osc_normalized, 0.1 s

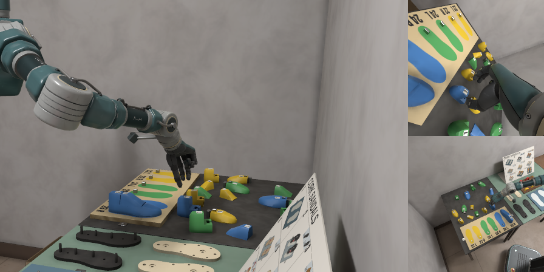R 504 -321 116, 19 -19 -96, 70 72 0, 52, tips 15 13 124, 24 80 125, 6 80 126, -10 40 66, -21 39 60. Base. Camera -85 -1352 511, 53 82 -21, 85 -53 4

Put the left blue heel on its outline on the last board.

[0.021, -0.017, -0.048, -0.009, -0.008, -0.024, -0.09, 0.000, 0.000, 0.000, 0.000, 0.000, 0.000, 0.000, 0.000, 0.000, 0.000, 0.000, 0.000, 0.000, 0.000, 0.000, 0.000, 0.000, 0.000]
